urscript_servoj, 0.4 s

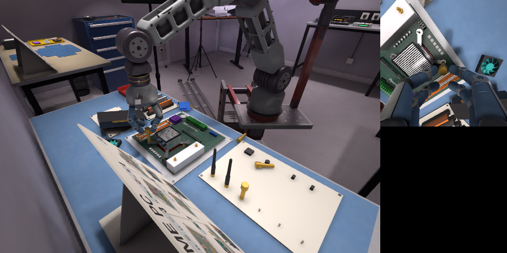R joints 57 32 84 0 64 24, 654 -516 77, 1 0 -100, 15 -99 0, 19, tips 18 -17 147, 18 18 147, -18 17 146, -18 -17 146. Torso joints 260. Base. Camera 1159 -365 439, -81 -1 -59, -1 100 -1
servoj([0.9969, 0.5564, 1.4600, 0.0079, 1.1209, 0.4224])
rq_move(216)
set_thumb([0.018, -0.017, 0.147])
set_index([0.018, 0.018, 0.147])
set_middle([-0.018, 0.017, 0.146])
set_ring([-0.018, -0.017, 0.146])
set_torso([0.260])
set_base([0.000, 0.000, 0.0000])

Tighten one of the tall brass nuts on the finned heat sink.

servoj([0.9949, 0.5924, 1.3989, 0.0058, 1.1449, -0.4836])
rq_move(215)
set_base([0.000, 0.000, -0.0002])
